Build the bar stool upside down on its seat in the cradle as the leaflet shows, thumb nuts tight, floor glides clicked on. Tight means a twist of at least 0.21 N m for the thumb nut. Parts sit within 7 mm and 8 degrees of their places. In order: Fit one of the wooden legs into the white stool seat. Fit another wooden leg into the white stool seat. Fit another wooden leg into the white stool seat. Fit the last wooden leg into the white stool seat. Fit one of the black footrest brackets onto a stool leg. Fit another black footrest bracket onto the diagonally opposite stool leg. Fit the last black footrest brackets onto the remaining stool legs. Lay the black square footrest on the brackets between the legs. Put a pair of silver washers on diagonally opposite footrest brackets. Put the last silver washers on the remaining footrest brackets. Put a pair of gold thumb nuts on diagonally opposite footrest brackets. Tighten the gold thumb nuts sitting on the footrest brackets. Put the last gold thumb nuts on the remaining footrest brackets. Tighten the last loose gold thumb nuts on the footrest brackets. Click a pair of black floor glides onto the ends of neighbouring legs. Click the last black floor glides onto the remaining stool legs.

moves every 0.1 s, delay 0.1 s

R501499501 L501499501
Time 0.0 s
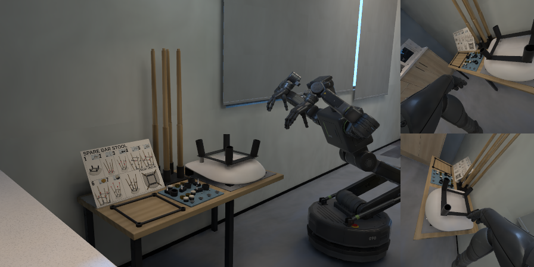C512 R628579806500600500401500484096t515488623i521606624m504606625r487607622l472604602e653556885 L632588709500600500599500517096t515512623i521394624m504394625r487393622l472396602e703578662

hold
R502500500500499499500
R503503498499499498500
R504506495498498497500
R505508493498497495500
R506510492497496493500
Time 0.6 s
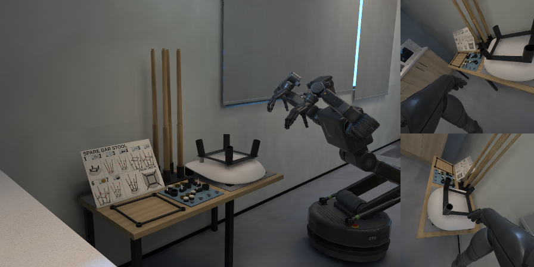C512 R629580805503600499402502482096t515488623i521606624m504606625r487607622l472604602e653557885 L632588709500600500599500517096t515512623i521394624m504394625r487393622l472396602e703578662

R508512490496495492500
R510515489496494491500
R513516487495493489500e488517496
R515517486494493487500e486521495
